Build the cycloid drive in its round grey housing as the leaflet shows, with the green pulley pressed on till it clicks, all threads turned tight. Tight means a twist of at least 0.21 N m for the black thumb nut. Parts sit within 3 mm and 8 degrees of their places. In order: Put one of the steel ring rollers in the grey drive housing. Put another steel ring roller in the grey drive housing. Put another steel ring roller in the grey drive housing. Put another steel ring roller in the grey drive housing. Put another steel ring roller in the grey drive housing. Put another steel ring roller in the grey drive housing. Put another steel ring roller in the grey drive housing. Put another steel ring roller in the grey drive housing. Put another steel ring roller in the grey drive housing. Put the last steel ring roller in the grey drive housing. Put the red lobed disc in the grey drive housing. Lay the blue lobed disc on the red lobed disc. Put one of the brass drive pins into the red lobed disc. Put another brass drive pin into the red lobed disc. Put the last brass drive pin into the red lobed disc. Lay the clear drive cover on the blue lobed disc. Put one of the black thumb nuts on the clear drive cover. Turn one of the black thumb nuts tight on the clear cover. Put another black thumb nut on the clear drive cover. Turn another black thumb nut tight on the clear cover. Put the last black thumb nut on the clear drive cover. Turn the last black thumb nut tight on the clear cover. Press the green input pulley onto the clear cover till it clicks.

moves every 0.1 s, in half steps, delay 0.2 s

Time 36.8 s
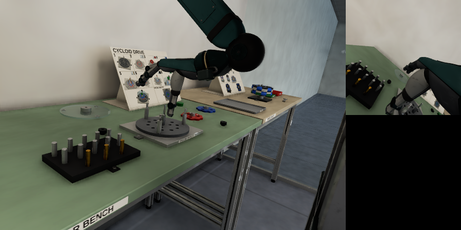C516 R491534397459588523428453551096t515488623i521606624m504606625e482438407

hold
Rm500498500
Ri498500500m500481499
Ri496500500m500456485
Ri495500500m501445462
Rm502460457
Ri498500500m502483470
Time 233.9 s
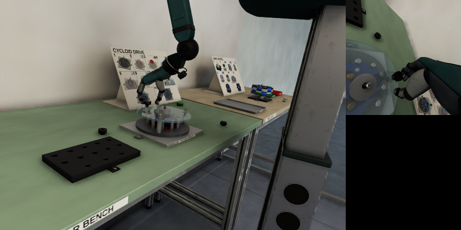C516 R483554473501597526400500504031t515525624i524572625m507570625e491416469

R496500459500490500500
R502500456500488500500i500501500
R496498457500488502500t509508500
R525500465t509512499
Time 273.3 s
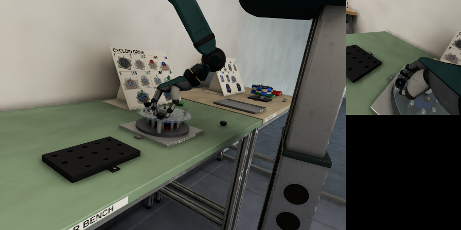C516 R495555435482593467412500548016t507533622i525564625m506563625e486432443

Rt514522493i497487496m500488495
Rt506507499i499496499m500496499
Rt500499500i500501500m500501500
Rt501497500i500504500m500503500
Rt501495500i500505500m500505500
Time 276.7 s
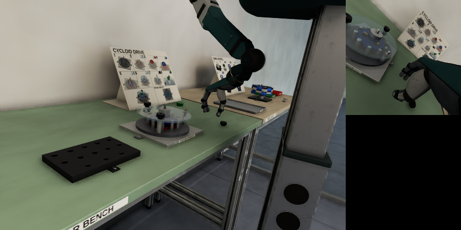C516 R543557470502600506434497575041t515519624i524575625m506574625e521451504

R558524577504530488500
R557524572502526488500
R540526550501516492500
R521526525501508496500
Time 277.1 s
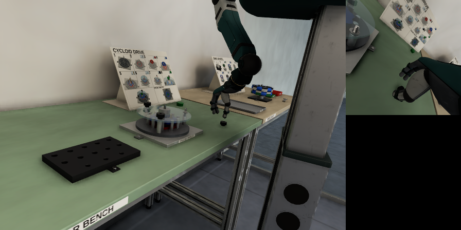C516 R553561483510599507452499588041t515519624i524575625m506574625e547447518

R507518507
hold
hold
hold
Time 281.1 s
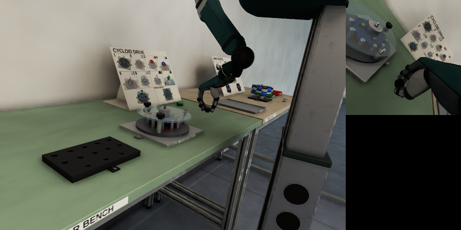C516 R537555477511598514420500560019t515527624i524562626m507560625e519441505

R439478459500464500500
R437476459500464500500
R439478459500468500500
R456494470498478500500
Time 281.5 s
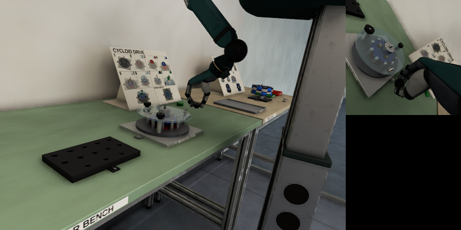C516 R526551470507598516408500538019t515527624i524562626m507560625e502433489

R474508480500488500500
R489510492500494502500
hold
hold
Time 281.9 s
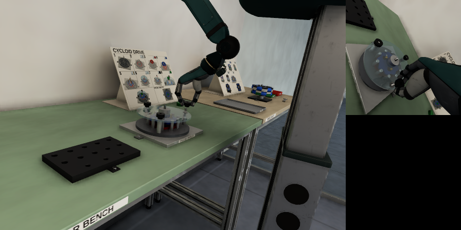C516 R516550463504598517402500521019t515527624i524562626m507560625e494427476

Rt502513497i498493498
hold
R500500500
hold
hold
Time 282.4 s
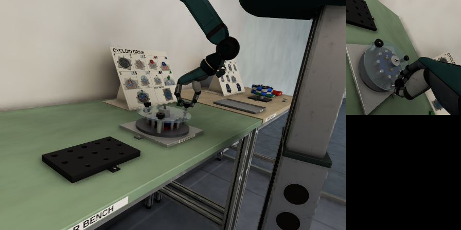C516 R516550463504598517402500521019t515527624i524562626m507560625e493428475

R498508502
R497516504500502500500
R499518504
R500516502
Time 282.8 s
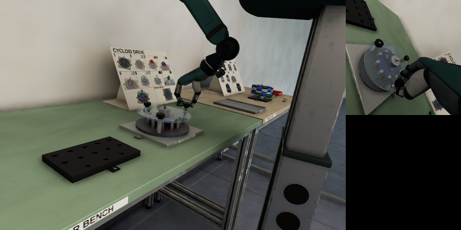C516 R516550463503598517402500521019t516527624i524562626m507560625e493429475

hold
R500502500
hold
hold
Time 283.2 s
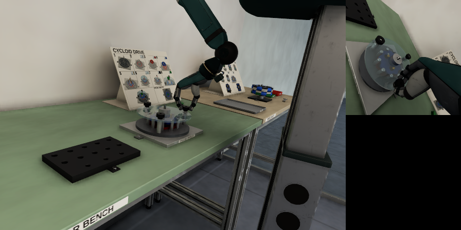C516 R516554464504598517402500521019t516526624i524562626m507560625e494431476

Rt501510497i499494498m499496498
Rt500503499i500498499m500499499
Rt500499500i500501500m500501500
R500502500t500497500i500503500m501503500
Rt500495500i500505500m500505500
Ri500507500m500510500
Rt500499500i500505500m500507500
Rt500503500
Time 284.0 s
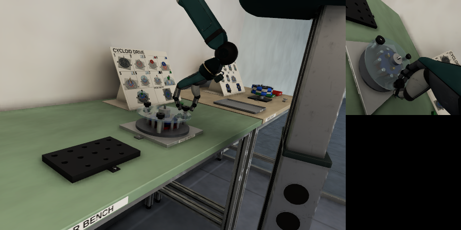C516 R516554464504598517402500521028t515522624i524566625m507564625e494431476

R502500498502498500500
R511498495510486497500
R521498495517480496500
R526500518512498498500
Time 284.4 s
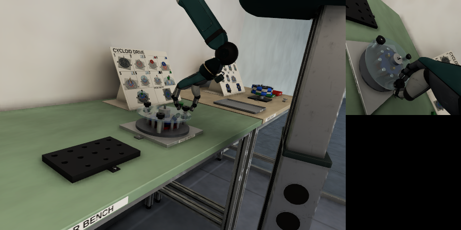C516 R516554464503598518402500521031t516523624i524570625m507570625e494432476

R519502541504516499500i500498500
R481502532500506500500i499494499
R443500504500488500500i499493499
R455498476500482500500i500498500
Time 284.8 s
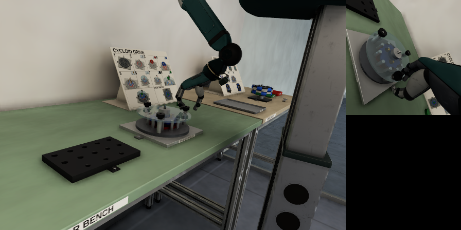C516 R519554469505597525402500519032t516524624i524572626m507570625e497434481

R492498458500482500500i500501500
R498500457500482500500i500501500
R492498458500482500500t508509500
R519500462500488500500t508512499
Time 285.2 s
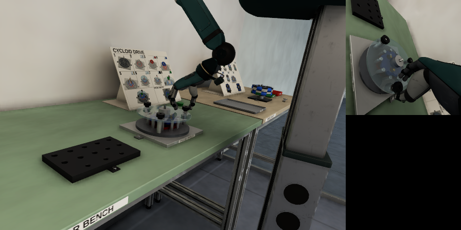C516 R513554463502597526400500506038t509517625i524569625m507570625e493431473

R554500475500500500500t505513498
R543500512500512500500t501504499
R512500546500524500500t498499500
R506500561500530500500t498497501m499497500
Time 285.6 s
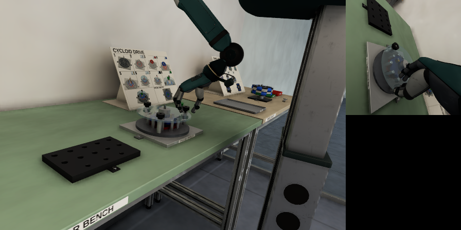C516 R517554457500597526400500500028t517526624i524569625m507570625e491436466

R512502560500528500500m498492499
R479502535500510500500
R445500506500490500500i499493499m500499500
R457498478500482500500i500498500
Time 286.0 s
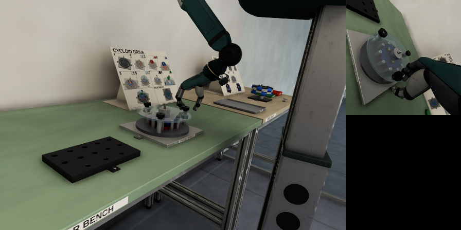C516 R519554468505597525402500519031t516524624i524572626m506569625e497434480

R491500460500482498500i501500500m500501500
R498500457500482500500i500501500
R492498458500482502500t509508499
R519500462500488500500t508512499
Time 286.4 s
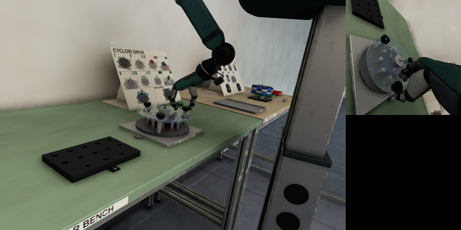C516 R513554464503597526400501508036t508517625i524568625m506569625e493431473

R554500475500498500500t505513498
R543500512500512500500t501504500
R512500546500524502500t498499500
R506500561500530500500
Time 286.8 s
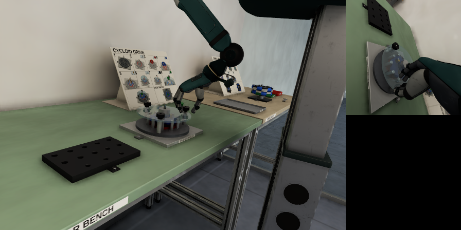C516 R519554457501597526400500500027t518527624i524569625m506570625e491436466

R512502560500528498500t498498500m499492498
R479502537500510500500
R445500506500490500500i499493499m500499500
R457498476500482500500i500498500
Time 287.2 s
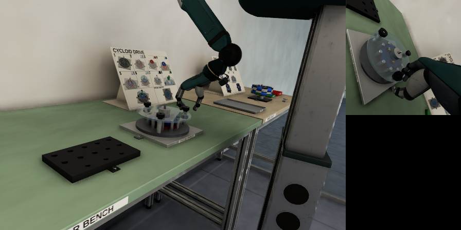C516 R519554467505597526402500518032t516525624i524574626m506570625e497435480

R491500460500482500500
R498500457500482500500i500501500m500501500
R492498458500482500500t509508500
R519500462500488500500t509511500
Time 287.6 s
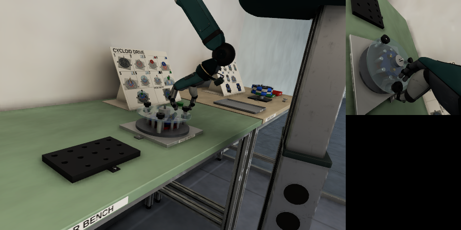C516 R513555463502597526400500506036t509517624i524569625m506569625e493431473

R554500475500498500500t506513499
R543500512500512500500t501505499
R512500548500524502500t498499500
R506502561500530500500
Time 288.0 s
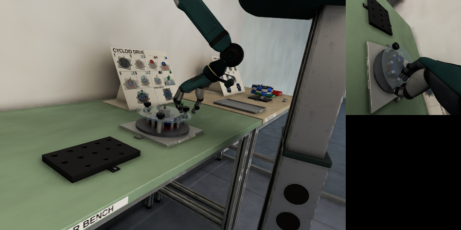C516 R519554457501596526400501500028t518527624i524569625m506570625e491436466

R510502560498528498500m499492498
R479500535500510500500i499494499
R445500506500490500500t499499500i499493499m500499500
R457500478500482498500i500498500
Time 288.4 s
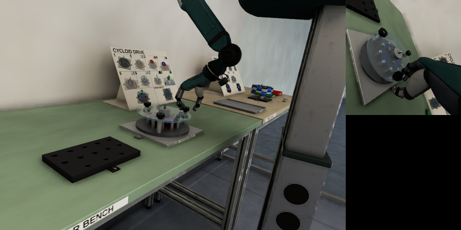C516 R519555468505597525402500519030t516525624i524572625m506569625e497435480

R491500460500482500500
R498498455500482502500i500501500
R492498458500482502500t508508499i500501500
R521500463500488500500t509512499
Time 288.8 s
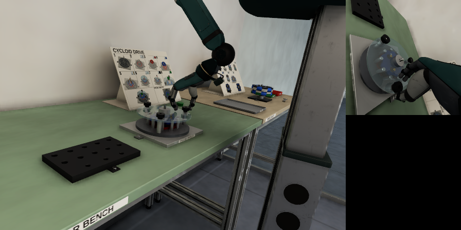C516 R513555463502597526400500506037t508517625i524568625m506569625e493431473

R554502475500498500500t506513498
R543500512500512500500t501505499
R510500548500524500500t498499500
R506500561500530500500
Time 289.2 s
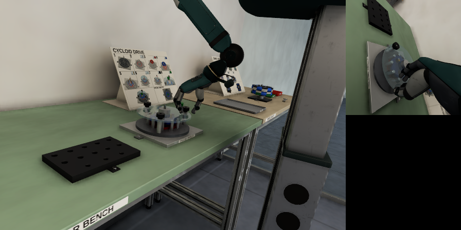C516 R519555457500597526400500501027t518527624i524569625m506569625e491437466

R512502560500528500500t498497501m499492498
R479500535500510500500
R445500506500488500500i499493499m500499500
R457500476500482498500i500498500m500501501
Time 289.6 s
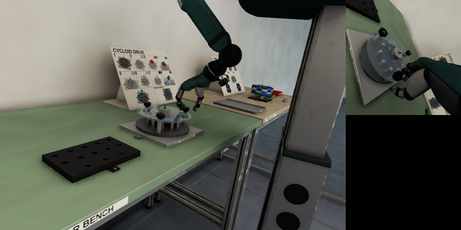C516 R519555467504597526402500518032t516525624i525574626m506569625e497435480

R491500460500484498500
R498498457500482500500t505504500i500501500
R492498458500482502500t509508500
R519500462500488502500t508512499
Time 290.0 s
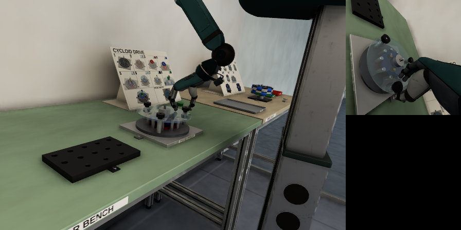C516 R513555463502597526400501506037t509517625i524569625m507569626e493431473

R554500475500498500500t506513498
R543500512500512500500t501504499
R510500548500524500500t498499500
R506500561500530500500t497497501m499497499
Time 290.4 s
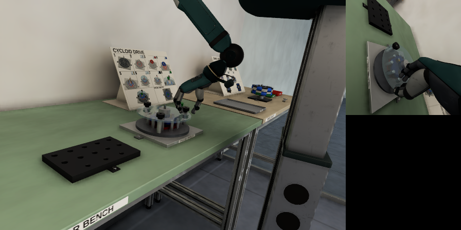C516 R519555457501597526400500501027t518527624i524569625m507569626e491437466

R518502561500530500500m499493498
R519500539500520500500i499494499
R510500516i499492500
Ri500498500
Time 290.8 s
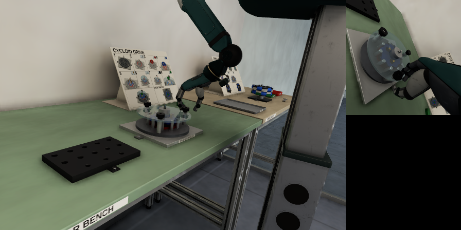C516 R521555469505597525402500520031t515525625i524572625m507569625e497435481

hold
Ri500501500m500501500
hold
hold
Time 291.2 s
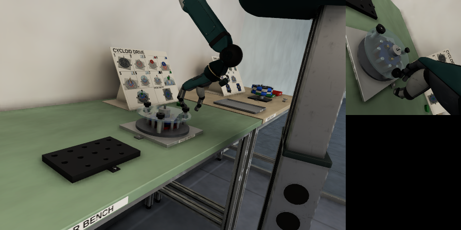C516 R521555469505597525402500522029t515524625i524568625m507569625e499435483

R500500500
R494500499500498500500
R462500497500490500500
R435500491500480500500
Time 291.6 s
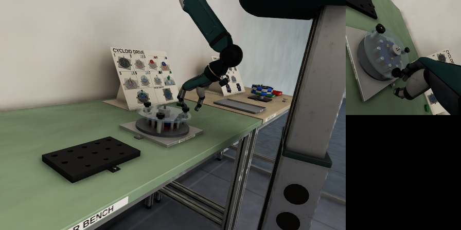C516 R521555469505597526402500522030t515524625i524569625m507570625e499435483

R457498474500480498500
R494498459500482500500
R498500455500482500500
R492500456500482500500t508507499
